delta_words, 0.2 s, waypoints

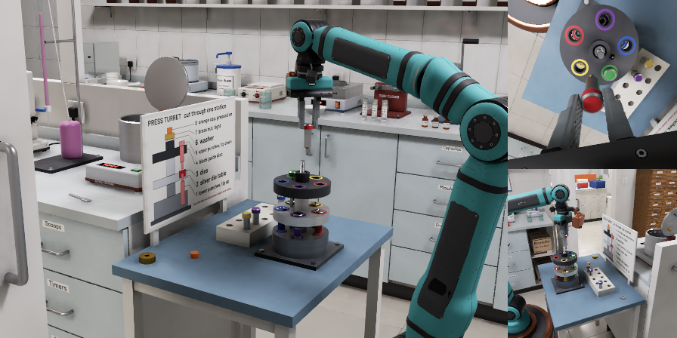R 145 296 1585, 0 100 1, -98 0 -19, 24. Camera 1442, 0 26 97, 100 -1 0

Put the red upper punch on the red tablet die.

R right 27 down 28 near 51 ccw 3 close 24
